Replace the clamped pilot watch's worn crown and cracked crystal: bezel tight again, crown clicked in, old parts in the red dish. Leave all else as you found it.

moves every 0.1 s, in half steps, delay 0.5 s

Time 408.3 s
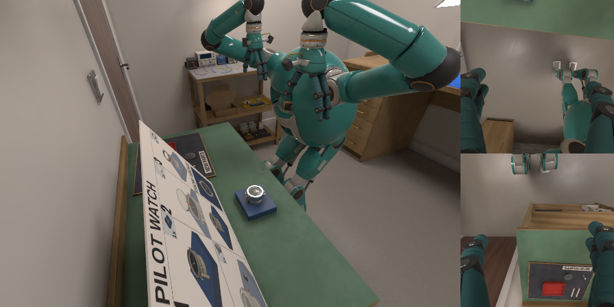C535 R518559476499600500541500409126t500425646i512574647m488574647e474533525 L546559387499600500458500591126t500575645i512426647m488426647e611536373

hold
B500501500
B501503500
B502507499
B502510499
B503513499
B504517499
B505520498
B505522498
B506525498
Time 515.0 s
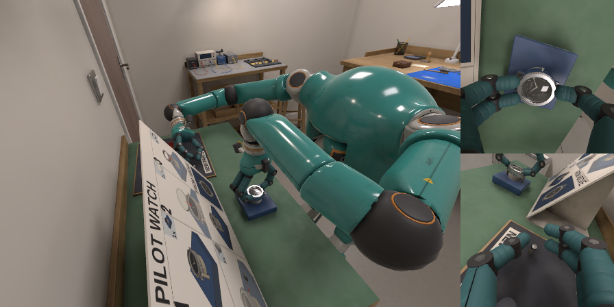C535 R461605396542534416429455446018t500482646i512517647m488517647e494588491 L510608352500600499587500548040t500529630i512472630m488472630e546560288

L498502501500572500500e500500500
L498502501502556499500
L498502501500532500500
hold
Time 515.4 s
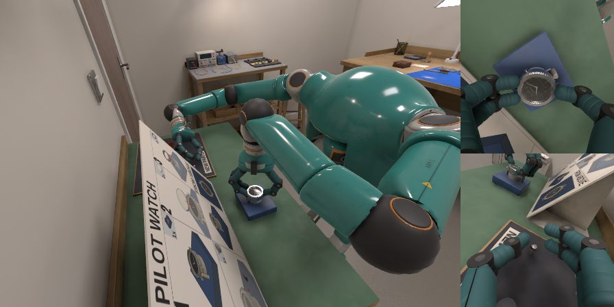C535 R461605396542534416429455446018t500482646i512517647m488517647e494588491 L510608352500600500595500469039t500529630i512472630m488473630e546562288

L498502501500502500500
hold
hold
R500510496 L498498501t500494498i500505498m500506498
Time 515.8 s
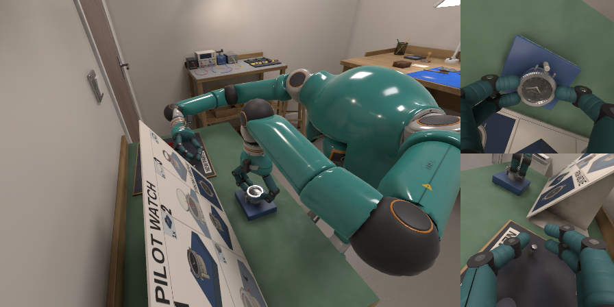C535 R461605396542534416429455446018t500482646i512517647m488517647e494588491 L510608352500600500569501428039t500529630i512472630m488473630e546563288

R502518492 L498496501t500498499i500502499m500502499
R503520494 L498494501t500501500i500499500m500499500
R502516496 L498492501500496500500t500502500i500498500m500498500
R501514497 L498494501500478500500t500503500i500496500m500496500
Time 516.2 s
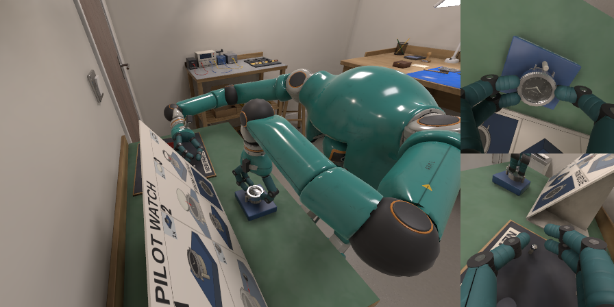C535 R461605396542534416429455446018t500482646i512517647m488517647e494588491 L510608352499600500567501426039t500529630i512472630m488473630e546563288

R501512497 L500498500500458500500t500504502i500495503m500495502
L501500502500438500500t500505503i500495504m500494504
R500502500 L501500502500424500500i500496504
L500500500500410500500
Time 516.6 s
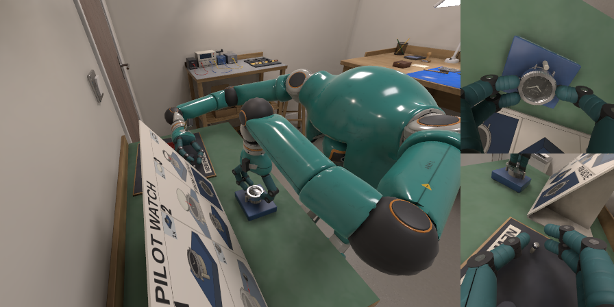C535 R462608394542534416429455446018t500482646i512517647m488517647e495589491 L510607352500600500567500426041t500530630i512472630m488472630e546562288

L500500500500398500500m500499501e502488499
L500500500500394500500
R500500500 L500500500500394500500
L500500500500394500500
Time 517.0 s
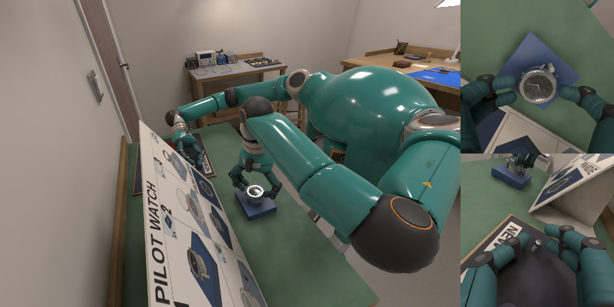C535 R462610394542534416429455446018t500482646i512517647m488517647e495591490 L510606353500600500589500455051t500535632i512467633m488467633e546562288

L500500500500394500500
L500500500500394500500e501486502
L500500500500396500500
L500500500500404500500
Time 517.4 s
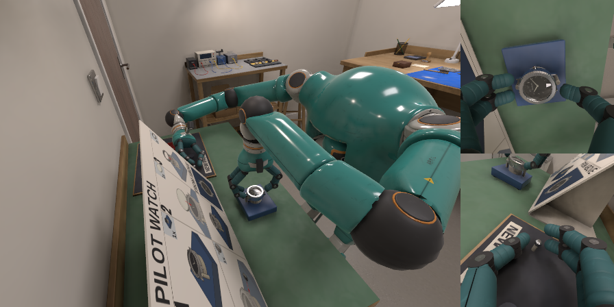C535 R462610394542534416429455446018t500482646i512517647m488517647e495591490 L510606353500600500596500528054t500536633i512465634m488465634e546560288

L500500500500416500500
L500500500500432500500
L500500500500446500500
L500500500499470498500
